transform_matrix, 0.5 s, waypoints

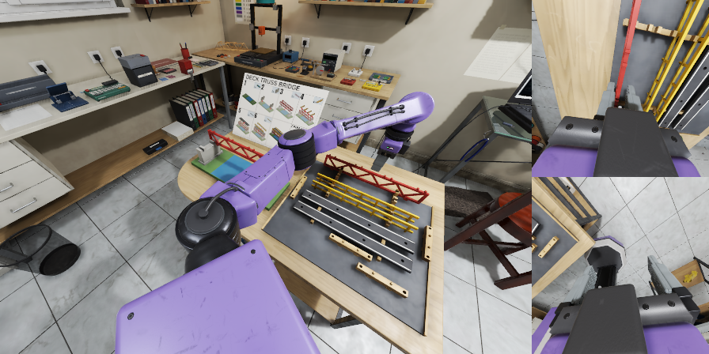R 398 -257 242, 0 0 -100, -1 -100 0, 94. L 659 294 112, 0 0 -100, -89 -46 0, 22. Head 62 47. Camera 88 70 547, 32 60 -73, 88 -47 0
right matrix: 1.000 -0.009 0.000 0.398 -0.009 -1.000 0.003 -0.257 0.000 -0.003 -1.000 0.242; gripper: 0.094
left matrix: 0.459 -0.888 0.001 0.659 -0.888 -0.459 0.001 0.294 0.000 -0.001 -1.000 0.112; gripper: 0.022
head: 1.083 0.819

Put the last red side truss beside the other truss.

left matrix: 0.458 -0.889 -0.004 0.658 -0.889 -0.458 -0.006 0.294 0.003 0.006 -1.000 0.074
head: 1.080 0.819
